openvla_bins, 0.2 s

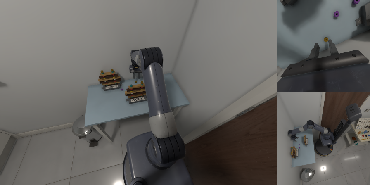R -20 -138 911, 0 61 79, -100 0 0, 34. Base. Head -14 53. Camera 719, 0 -61 -80

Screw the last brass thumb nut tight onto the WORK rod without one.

124 132 144 127 123 120 79 128 128 128 128 128
